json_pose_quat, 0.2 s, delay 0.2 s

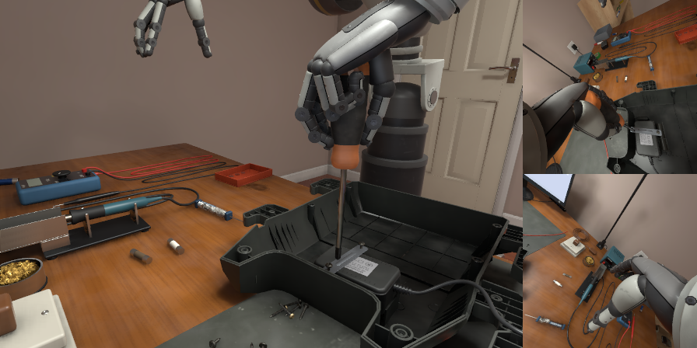R 593 -68 281, 0 0 -100, 100 0 0, 81, tips 13 -10 103, 18 89 104, 3 90 105, -11 90 102, -24 88 86. L 579 242 195, -15 -2 -99, -63 77 8, 20, tips 12 -24 104, 20 -55 105, 6 -57 104, -9 -36 47, -18 -35 43. Camera 836 427 254, -61 -73 -30, -77 63 1
{"right": {"position": [0.593, -0.068, 0.281], "rotation": [0.000, 0.708, 0.707, 0.001], "gripper": 0.081, "thumb": [0.013, -0.010, 0.103], "index": [0.018, 0.089, 0.104], "middle": [0.003, 0.090, 0.105], "ring": [-0.011, 0.090, 0.102], "little": [-0.024, 0.088, 0.086]}, "left": {"position": [0.579, 0.242, 0.195], "rotation": [0.072, 0.340, -0.938, -0.016], "gripper": 0.020, "thumb": [0.012, -0.024, 0.104], "index": [0.020, -0.055, 0.105], "middle": [0.006, -0.057, 0.104], "ring": [-0.009, -0.036, 0.047], "little": [-0.018, -0.035, 0.043]}}

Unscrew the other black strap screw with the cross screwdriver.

{"right": {"position": [0.594, -0.069, 0.279], "rotation": [0.000, 0.708, 0.706, 0.000]}, "left": {"position": [0.574, 0.243, 0.194], "rotation": [0.062, -0.028, -0.997, -0.041], "gripper": 0.005, "thumb": [0.014, -0.044, 0.097], "index": [0.018, -0.047, 0.103], "middle": [0.005, -0.049, 0.101], "ring": [-0.009, -0.036, 0.046]}}
